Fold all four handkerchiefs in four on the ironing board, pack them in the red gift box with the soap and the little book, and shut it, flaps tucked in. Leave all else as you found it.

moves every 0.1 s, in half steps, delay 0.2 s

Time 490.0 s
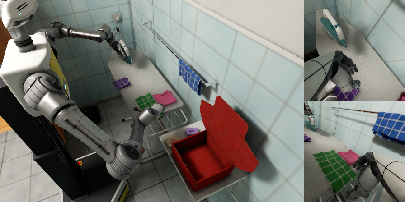C544 R491731458488594533552478583076t511505634i525597636m507597635r488597631e466660337 L435697583554565446501435424026t515470634i525429636m507428635r489428631e317640581

R496508499507468489500 L491492522503500495500
R498508500507468489500i500501500m500502500 L491492521501500494500
R498508500507470489500r500501500 L493492521501500494500
R496508499507470489500t500499500i500502500 L494492519503500495500
R496508499506472491500r500501500 L492492517503500495500
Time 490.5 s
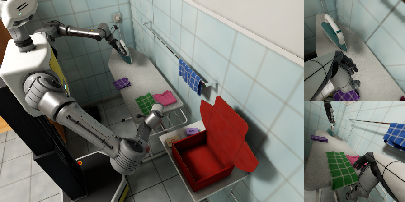C544 R491732459488593535524469592080t511503634i525599636m507599635r488599631e470655340 L434694590557563447498437423026t515470634i525429636m507428635r489428631e314637580

R498506500506476493500t500499500m500501500r500501500 L492494515
R498506500504480493500 L493496511503498497500
R496506499503482495500 L496494509
R496504499503486497500 L497496505501500496500
R497504497503490497500t500499500r500501500 L497496503
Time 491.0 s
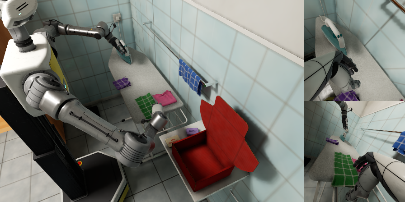C544 R490734460488592536501463593082t511502634i525600636m507600635r488600631e474652345 L433693594559562449497438421026t515470634i525429636m507428635r489428631e312636580

R499502498503494497500 L496498501
R499502498500496498500
R499502498500498500500
hold
hold
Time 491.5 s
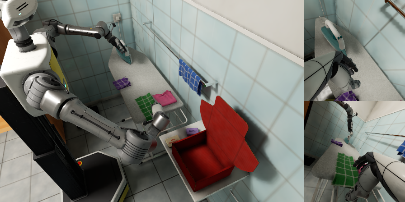C544 R490734460488592537495462592083t511501634i525600636m507600635r488601631e475652347 L433693595560561448495438421026t515470634i525429636m507428635r489428631e312635580

hold
hold
L497498497
hold
L495498497
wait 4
R499502498500498500500
R497504497502496499500
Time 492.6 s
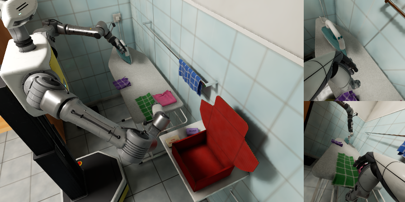C544 R490735460487592537495462592083t511501634i525600636m507600635r488601631e475652347 L433692595560561448495438421026t515470634i525429636m507428635r489428631e312635580

R496508499502494499500i500501500
R494510499502492499500
R496510499504490499500t500499500m500501500r500501500e507516532
R494512501505488497500
R494516501505488497500i500501500
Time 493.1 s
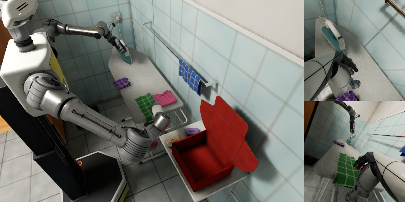C544 R489737460486591538488460591084t510501634i525601636m507601635r488602632e475653349 L433693595560561448495438421026t515470634i525429636m507428635r489428631e312635580

R495516503505486497500
R493516504507482497500t500499500m500501500r500501500
R492516506507480496500
R492518508507480496500i500501500m500501500
R492516508507480497500
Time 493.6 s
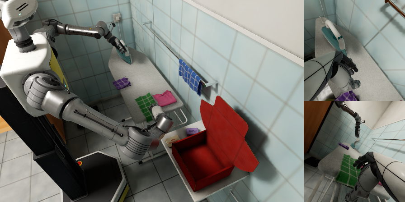C544 R488740462483590541474456586086t510500634i525602636m507602635r488603632e475657354 L433692595560561449495438421026t515470634i525429636m507428635r489428631e312635580

R491512510507480497500
R491512512505488497500
R491512514
R490508516
R490506516
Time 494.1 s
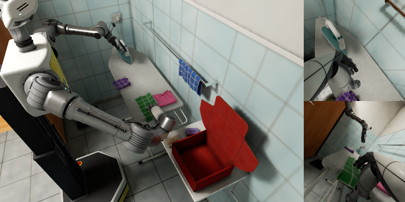C544 R486744466480588543462453580087t510499634i525602636m507602635r488603632e476660362 L433693595560561448495438421026t515470634i525429636m507428635r489428631e312635580

R490504518
R489500520
R490498518
R491498510t500501500i500499500m500499500r500499500
R495496503t500502500r500496500
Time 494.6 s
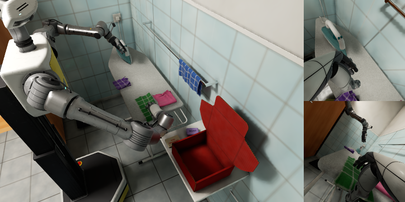C544 R484744472480588542462453580087t510499634i525602636m507602635r488603632e476662365 L433693595560561448495438421026t515470634i525429636m507428635r489428631e312635580

R498494500t500506500i499497500m500498500r500495500
R499492496t500501500i500498500m500497500r500499500
R499490496t500501500i500499500m500499500r500498500
R499488496t500505500i500497500m500497500r500496500
R499488496t500502500i500498500m500497500r500497500
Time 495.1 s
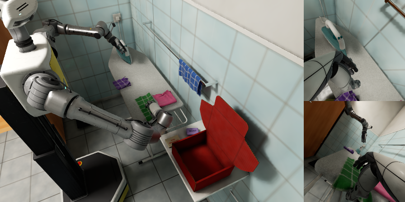C544 R484742472480588543462453580081t511503634i525600636m507600635r488598631e476661365 L433692595560561448495438421026t515470634i525429636m507428635r489428631e312635580

R499490496t501503500i500496500m500495500r500498500
R499492496t501503500i500496500m500495500r500497500
R501494494i500496500m500495500r500496500
R501494494t501504500i500496500m500495500r500495500
R501494494t501504500i500496500m500496500r500496500
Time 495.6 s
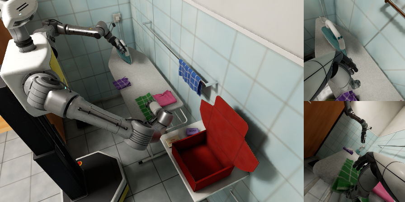C544 R484740472480588543462453580069t512508634i525594636m507592635r488593631e477659364 L433692595560561448495438421026t515470634i525429636m507428635r489428631e312635580

R499494494t501504500i500496500m500496500r500496500
R499494494t501504500i500496500m500496500r500496500
R501496494t501504500i500496500m500496500r500496500
R501496494t501504500i500495500m500496500r500496500
R501496494t501504500i500495500m500495500r500496500
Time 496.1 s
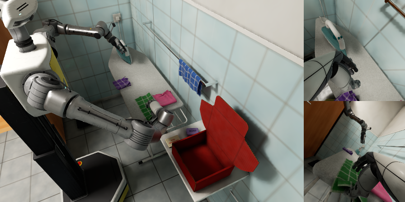C544 R485738471480588543463453580056t513514634i525587636m507586635r488586632e478658363 L433692595560561448495438421026t515470634i525429636m507428635r489428631e312635580

Rt501504500i500495500m500496500r500496500
R499498496t501504500i500495500m500496500r500496500
R499496496t501504500i500495500m500496500r500496500
R501496494t501504500i500495500m500496500r500495500
R501498494t501504500i500496500m500496500r500496500
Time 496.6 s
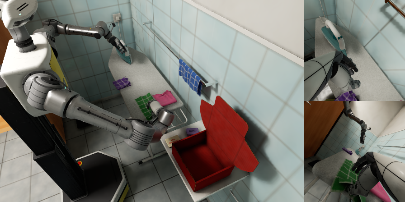C544 R485737471480588543462453580042t514520634i525579636m507579635r489579632e478657363 L433692595560561448495438421026t515470634i525429636m507428635r489428631e312635580

R501498494t501504500i500495500m500496500r500496500
Rt501504500i500496500m500496500r500496500
R499498496t501504500i500496500m500495500r500495500
R499500496t501504500i500496500m500496500r500496500
R501500494t501504500i500495500m500496500r500496500
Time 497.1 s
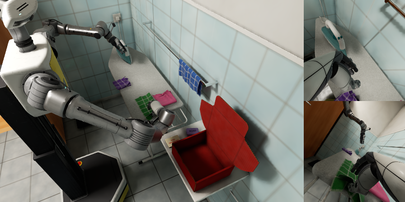C544 R486737470480588543462453580029t515526634i525572636m507572635r489572632e478656362 L433692595560561448495438421026t515470634i525429636m507428635r489428631e312635580

Rt501504500m500496500r500496500
R501500494t501504500i500496500m500496500r500496500
Rt501504500i500496500m500496500r500496500
R501500494t501504500i500495500m500496500r500496500
R499500494t501504500m500496500r500497500
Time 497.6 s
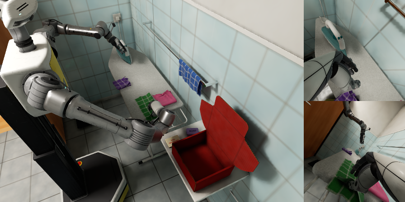C544 R487737470480588543462453580018t515532634i525566636m507566635r489567632e478656362 L433692595560561448495438421026t515470634i525429636m507428635r489428631e312635580

R499500494t501504500i500496499m500496500r500496500
R499500494t501504500
Rt501504500i500497500m500497500r500496500
Rt501504500i500496500m500495500r500494500
R499502496t501503500i500496500m500495500r500494500
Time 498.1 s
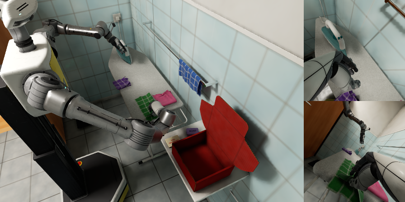C544 R487737469480588543463453580006t516538634i525560635m507561635r489561632e478656362 L433692595560561448495438421026t515470634i525429636m507428635r489428631e312635580

Rt501503500i500495500m500495500r500494500
R499500496t500503500i500496500m500495500r500495500
Rt501503501i500495500m500495500
Rt501504500i500495499
Rt501507500
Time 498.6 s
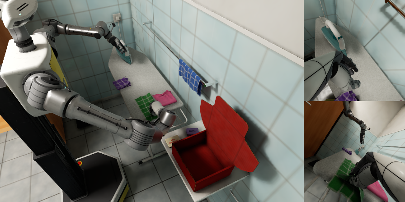C544 R487737469480588543463453580000t517541635i526555636m507554637r489552632e478656362 L433692595560561448495438421026t515470634i525429636m507428635r489428631e312635580

Rt501505499i499497499
Rt501510497i498495498m499495498
Rt502514495i497492497m499494497
Rt502517494i497491496
Rt502516495m500494497
Rt502516495
Rt502515495
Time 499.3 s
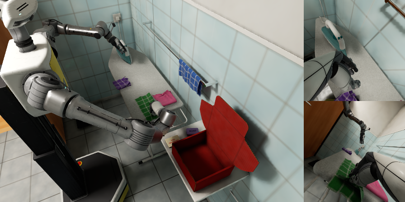C544 R487737469480588543462453580000t517543635i525554636m506553637r489552632e478656362 L433692595560561448495438421026t515470634i525429636m507428635r489428631e312635580

Rt502515495
Rt502515495
Rt502515495
Rt502515495
Rt502515495
Rt502515495
Rt502515495
Rt502515495
Rt502515495
Rt502515495
R499500496t502515495
Rt502515495
R499502494t501511496i499494498m499497497r500502500
R500502492500502500500t501507498i499497499m499500498r500503500
R500504490t500500499i499504500m500505499r500507500
R501504488500502500500t500502499i499501499m500502499r500503500
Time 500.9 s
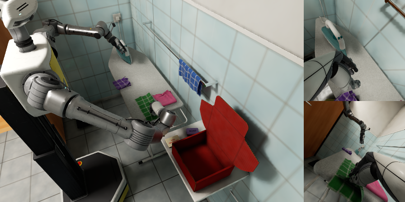C544 R488737468480588543463453580000t517543635i525555636m506555636r489554632e478656361 L433693595560561448495438421026t515470634i525429636m507428635r489428631e312635580

R501504488500502500500t500499499i499504499m500505499r500505500
R501502488500504500500i500502499m500502500r500502500
R500502490t499495499i500506499m500505500r500505500
R502504490502504500500t499497500i500503500m500502500r500503500
R502504490502504500500t499495501i500505501m500505501r500505500
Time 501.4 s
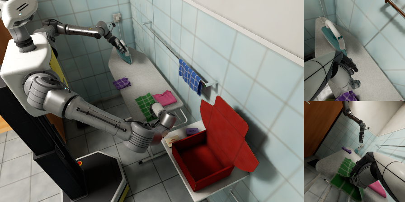C544 R489737466481588543465453581004t517540634i525562634m506561635r489561632e477656359 L433692595560561448495438421026t515470634i525429636m507428635r489428631e312635580

R500504490502504500500i500502501m500504501
R498502489504504501500t499494500i500505500m500506500r500506500
R498504489504506501500t500499500i500501500m500501500r500501500
R498504489504506501500t500497500i500503500m500503500r500503500
R496502491504504501500t500499500i500501500m500501500r500501500
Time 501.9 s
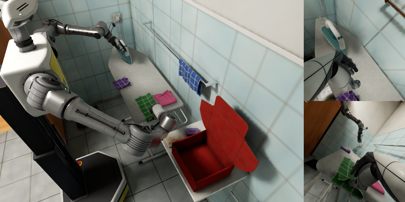C544 R489738464482587546469451581015t516535634i525566635m506566635r489567632e475658356 L433692595560561448495438421026t515470634i525429636m507428635r489428631e312635580

R496502491504504501500t499495500i500505500m500505500r500505500
R496504491504504501500t500499500i500501500m500501500r500501500
R497504493504506501500t499497500i500503500m500503500r500503500
R497502493t500499500i500501500m500501500r500501500
R497504493502506500500t499496500i500504500m500505500r500505500
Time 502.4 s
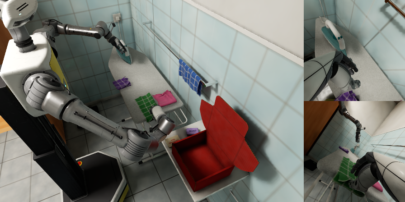C544 R489739463484586549473448581022t515532635i525570635m506570636r489570632e473661353 L433692595560561448495438421026t515470634i525429636m507428635r489428631e312635580

R499506496504508501500t500499500i500501500m500501500r500501500
R497508495506512501500t499496500i500503500m500503500r500503500
R495510495508516502500t500499500i500501500m500501500r500501500
R497512495508518502500t499496500i500504500m500504500r500504500
R499514498510520502500t500499500i500501500m500501500r500501500
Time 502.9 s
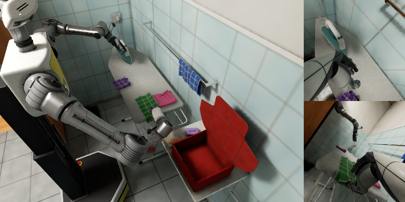C544 R489740462487583554481445581030t515528635i525573635m507574636r489574632e469665349 L433693595560561448495438421026t515470634i525429636m507428635r489428631e312635580

R499514498510520500500t499496500i500504500m500503500r500503500
R497516497508518500500t500499500i500501500m500501500r500501500
R498516500506514499500t499496500i500504500m500504500r500504500
R498514501504510501500t499494500i500506500m500506500r500506500
R497512503t499491500i500509500m500509500r500509500
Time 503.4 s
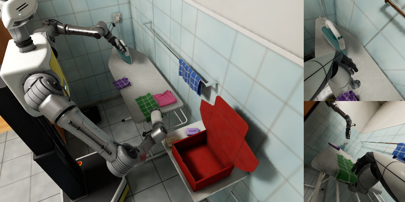C544 R489744463495579561494439579037t514524635i525577635m507577636r488578632e459676345 L433692595560561448495438421026t515470634i525429636m507428635r489428631e312635580

R498510508t498490499i500510500m500510499r500510500
R496508507t499492499i500508500m500508499r500508500
R496504507m500504500
R497504503
R498502501
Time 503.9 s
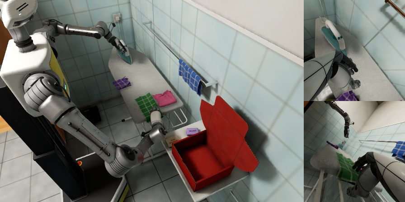C544 R489746465496579561496439579063t512512634i525591635m507590635r488591632e458678347 L433693595560561448495438421026t515470634i525429636m507428635r489428631e312635580

hold
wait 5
R498502500
R497502503
R497500505
R497500505500500498500
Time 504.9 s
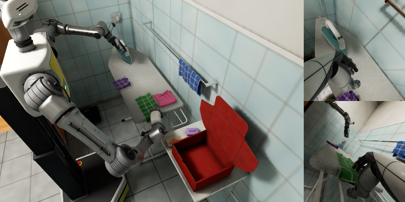C544 R489746466496579561496439579063t512511634i525591635m507590635r488591632e458679348 L433692595560561448495438421026t515470634i525429636m507428635r489428631e312635580

R496500507
R496500509
R497500512
R498500510
R497500505
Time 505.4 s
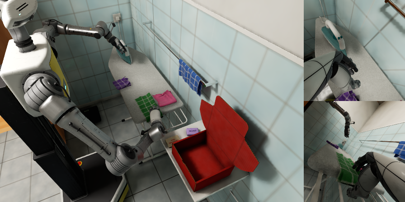C544 R488746469497579561495439579063t512511634i525591635m507590635r488591632e458680350 L433692595560561448495438421026t515470634i525429636m507428635r489428631e312635580

R498500501
R498498500
hold
R499498498i500499500r500499500
R499494496
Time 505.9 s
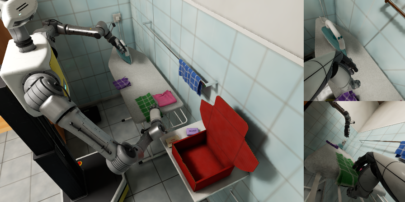C544 R488746470497579561495439579063t512511634i525591635m507590635r488591632e458680351 L433692595560561448495438421026t515470634i525429636m507428635r489428631e312635580

R499492496t500501500m500499500
R499490494
R499488494i500499500m500499500r500499500
R499486494
R499488494t500502500i500498500m500498500r500498500
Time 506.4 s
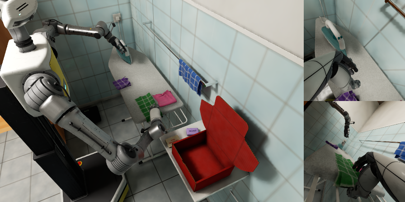C544 R488744470497579561495439579062t512512634i525590635m507590635r488590632e459679349 L433692595560561448495438421026t515470634i525429636m507428635r489428631e312635580

R499490494t500504500m500499500r500496500
R497490495500498500500t500508500i500496500m500498500r500494500
R496492499498498500500t500502500i500497500m500497500r500498500
R498494500498498500500t500503500m500498500r500497500
R498494500498496500500t500500501i500499500r500499500
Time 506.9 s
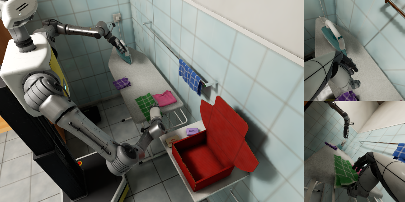C544 R488741469497579561495439579053t513517634i525586635m507587635r488585632e460677348 L433692595560561448495438421026t515470634i525429636m507428635r489428631e312635580

R496494499498496500500t500503500i500496500m500496500r500498500
R496494499496496499500t500502500i500498500m500499500r500496499
R497496497496496501500t500507499i500496500m500497500r500495499
R499494498496496501500t500502500i500498500m500497500r500497500
R498494500496496499500t501503500i500495500m500495500r500497500
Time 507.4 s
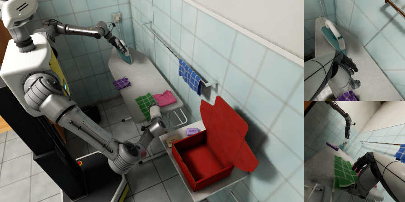C544 R488740470495581558492442581046t514521634i525582635m507584635r489580631e463673348 L433692595560561448495438421026t515470634i525429636m507428635r489428631e312635580

R496496499496496499500t500503500i500495500m500495500r500497500
R496496499496496499500i500495500m500495500r500496500
R499496498496494499500t500503500i500496500m500495500r500496500
R499496498496494499500t500503500i500495500m500495500r500496500
R499494498496496499500t500503500i500496500m500495500r500496500
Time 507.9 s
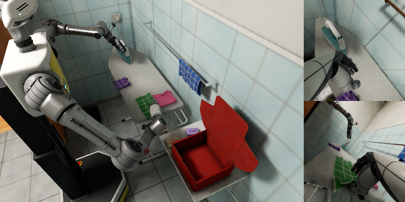C544 R488738470493583555489445582035t514525634i525576635m506577635r489576631e466669350 L433692595560561448495438421026t515470634i525429636m507428635r489428631e312635580

R497496497496496501500t501503500i500495500m500495500r500496500
R499496496496496501500t501503500i500496500m500496500r500496500
R499496496494496499500t501503500i500496500m500495500r500496500
R497498497496494499500t501503500i500496500m500496500r500496500
R499498498496494499500t501504500i500496500m500496500r500496500
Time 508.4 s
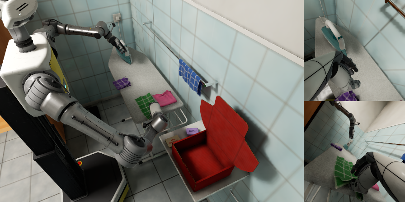C544 R488737470491585551485448584023t515529634i525569635m506569635r489569631e470665351 L433692595560561448495438421026t515470634i525429636m507428635r489428631e312635580

R499498496i500496500m500497500r500496500
R501498496498498500500t501504501i500496500m500496500r500496500
R497500495
R497500493500498500500t501504500i500497500m500496500r500497500
R499500494500498500500t501506500m500498500
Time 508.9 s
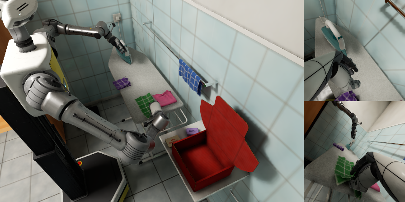C544 R488737469490587548482451585012t516534635i525562636m506563636r489563631e472662352 L433692595560561448495438421026t515470634i525429636m507428635r489428631e312635580

R501500496498498500500t501505499i500497499m500499499r500496500
R499500496t501508498i499495499m500497499r500494500
R499500496500498500500t500502500i500497500m500497500r500498500
Rt500502501i500496501m500496501r500496500
Rt500503501i501495500m500495500r500495500
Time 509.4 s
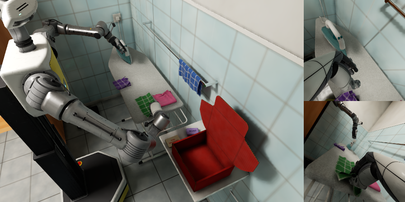C544 R488737469490587547480451585000t517542634i524558635m506558635r489556631e473661353 L433693595560561448495438421026t515470634i525429636m507428635r489428631e312635580

Rt501505500i500494499m500494500
Rt501508499i500494498m500494499
Rt501508498i499495498m500497498
Rt502513496i498493497m499496497
Rt502517495i497491497m499494497
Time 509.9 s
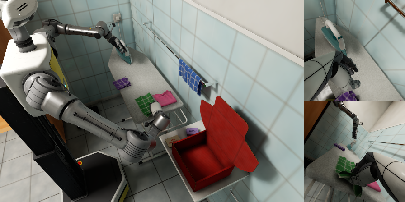C544 R488737469489587548480451585000t517541636i526555636m507555637r489552631e473661353 L433692595560561448495438421026t515470634i525429636m507428635r489428631e312635580

Rt502517494i497490496
Rt502516494
Rt502517494
Rt502517494
Rt502517495
Rt502517495
R499498498t502517494
R496486501498500500500t502517494
R494472507494500499500t502516494
R494460509492500498500t502517494
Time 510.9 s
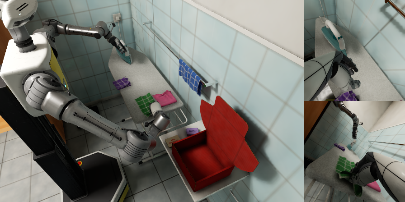C544 R488736469490588547480452585000t517542636i526555636m506554636r489551631e473660353 L433692595560561448495438421026t515470634i525429636m507428635r489428631e312635580

R493456511490500498500t502517494
R491458510492500500500t502517495
R494464509494500501500t502517495
R495480503t502517494
Rt502517494
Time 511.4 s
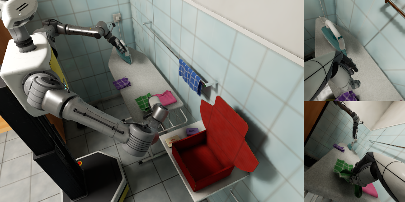C544 R486726472491591541480458588000t517542636i526555636m506554636r489551631e479649354 L433693595560561448495438421026t515470634i525429636m507428635r489428631e312635580

R497500497500498500500t502516494
Rt502516494
R499500498t502517494
Rt502517495
Rt502517495
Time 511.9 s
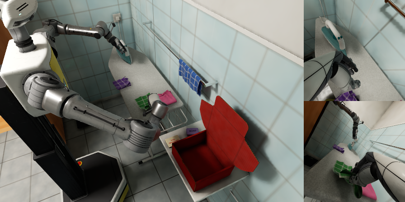C544 R486724472490591540479459589000t517542635i526554636m506554636r489551631e479648354 L433692595560561448495438421026t515470634i525429636m507428635r489428631e312635580

Rt502517495
Rt502517494
R497498497t502516494
R496496499498502500500t502516494
R496488501t502516494
R495482505496504499500t502517495
R494472509494504499500t502517495
R491464512494504499500t502517495
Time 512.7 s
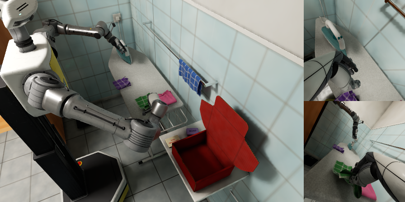C544 R486722473491592538480461590000t517542635i526554636m506554636r489551631e480645355 L433692595560561448495438421026t515470634i525429636m507428635r489428631e312635580

R491456514492506498500t502516494
R488452518490508498500t502516494
R487442522488510497500t502516494
R484434525488510499500t502517495
R483426529488514499500t502517495
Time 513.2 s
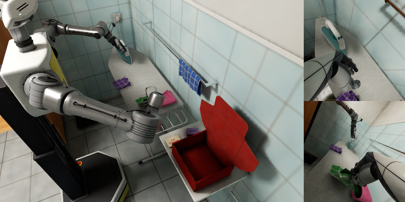C544 R484710478496595531486469594000t517542635i526554636m506554636r489551631e485632359 L433692595560561448495438421026t515470634i525429636m507428635r489428631e312635580

R484418531488520499500t502517495
R484416531490526500500t502516494
R484416533490528500500t502516494
R482430535490526500500t502516494
R483446537492526500500t502517494
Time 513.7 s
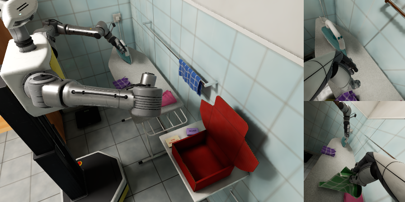C544 R480691486500597523502477597000t517542636i526555636m506554636r489551631e488608369 L433693595560561448495438421026t515470634i525429636m507428635r489428631e312635580

R484466541495530503500t502517495
R485480548497534503500t502517495
R483488554499534504500t502517495
R482490558501534504500t502516494
R484492562503534505500t502516494
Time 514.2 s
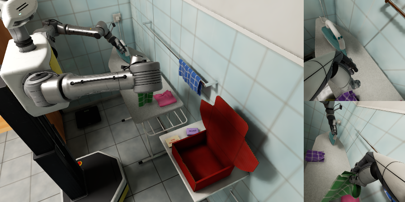C544 R477680498503599516529483594000t517542636i527555636m506554636r489551631e488600385 L433692595560561448495438421026t515470634i525429636m507428635r489428631e312635580

R483496564501534502500t502516494
R482498568501534502500t502516494e484512611
R482498570503534505500t502517495e478518614
R480502576505534505500t502517495e471522616
R479506581505534505500t502517495
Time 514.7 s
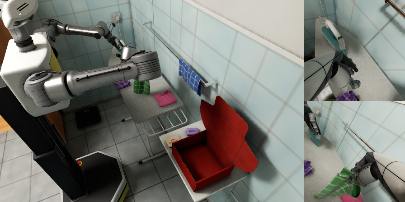C544 R472679517503599516560485578000t517542635i526554636m506554636r489551631e486603407 L433692595560561449496438421026t515470634i525429636m507428635r489428631e312635580

R479506573505534505500t502516494
R482508558505534505500t502516494
R485514529503526503500t502516494
R485520505501512502500t502516495
R481524492500506502500t502517495e484524531
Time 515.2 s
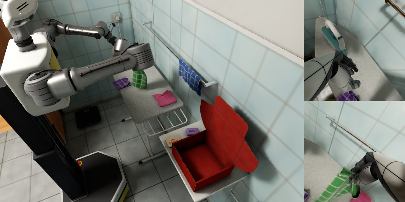C544 R468681534503598518581487557000t517542635i526555636m506554636r489551631e479608427 L433693596560561448495438421026t515470634i525429636m507428635r489428631e312635580

R476530486500504502500t502517495e487522528
R471532485499504504500t502516494
R469530484497502503500t502516494
R467526484497502503500t502516494
R463524483497502503500t502516495
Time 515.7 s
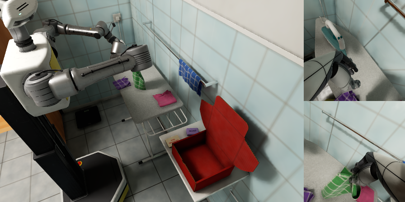C544 R463688532501598518584489554000t517542635i527555636m506554636r489551631e478613430 L433692595560561448495438421026t515470634i525429636m507428635r489428631e312635580

R461524481497504505500t502517495
R459524480497502505500t502517495e483522527
R459524480497502503500t502516494e483518527
R457522480497502503500t502516494e483520527
R458524478497502503500t502516494e484526525
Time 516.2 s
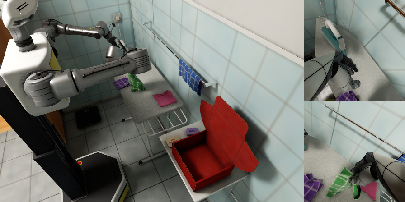C544 R452694528498599515585494552000t517542636i527555636m506554636r489551631e476617432 L433692595560561448495438421026t515470634i525429636m507428635r489428631e312635580

R459518480497502503500t502516495e484518525
R461520481497502503500t502516495
R459520480498502501500t502517495
R461518481500502502500t502517495
R461518481500502502500t502516494
